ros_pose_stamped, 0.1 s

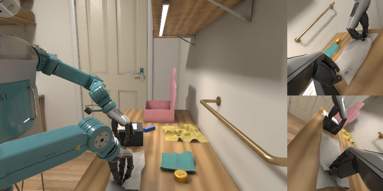R 532 -65 19, 1 2 -100, 49 87 2, 0, tips 15 38 125, 22 51 126, 4 50 126. L 502 126 54, 4 -1 -100, -97 25 -4, 11, tips 15 -34 124, 21 -60 125, 4 -60 125. Base. Camera 637 -543 378, -7 98 -19, 100 7 0
right_pose: {position: {x: 0.5325, y: -0.0653, z: 0.0188}, orientation: {x: 0.255, y: 0.967, z: 0.009, w: 0.001}}
right_gripper: {position: 0.0000}
right_thumb: {thumb_x: 0.0155, thumb_y: 0.0381, thumb_z: 0.1253}
right_index: {index_x: 0.0221, index_y: 0.0515, index_z: 0.1260}
right_middle: {middle_x: 0.0042, middle_y: 0.0501, middle_z: 0.1260}
left_pose: {position: {x: 0.5016, y: 0.1262, z: 0.0545}, orientation: {x: -0.611, y: 0.791, z: -0.015, w: 0.011}}
left_gripper: {position: 0.0114}
left_thumb: {thumb_x: 0.0152, thumb_y: -0.0337, thumb_z: 0.1245}
left_index: {index_x: 0.0214, index_y: -0.0599, index_z: 0.1253}
left_middle: {middle_x: 0.0042, middle_y: -0.0604, middle_z: 0.1253}
base: {forward: 0.0000, left: 0.0000, turn_left: 0.000}

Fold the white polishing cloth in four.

right_pose: {position: {x: 0.5324, y: -0.0654, z: 0.0199}, orientation: {x: 0.255, y: 0.967, z: 0.004, w: 0.001}}
right_thumb: {thumb_x: 0.0164, thumb_y: 0.0523, thumb_z: 0.1206}
right_index: {index_x: 0.0204, index_y: 0.0413, index_z: 0.1220}
right_middle: {middle_x: 0.0042, middle_y: 0.0454, middle_z: 0.1236}
left_pose: {position: {x: 0.5014, y: 0.1262, z: 0.0543}, orientation: {x: -0.611, y: 0.791, z: -0.015, w: 0.011}}
left_gripper: {position: 0.0116}
left_thumb: {thumb_x: 0.0150, thumb_y: -0.0342, thumb_z: 0.1242}
left_index: {index_x: 0.0213, index_y: -0.0595, index_z: 0.1253}
left_middle: {middle_x: 0.0041, middle_y: -0.0607, middle_z: 0.1256}
base: {forward: -0.0001, left: 0.0000, turn_left: 0.000}
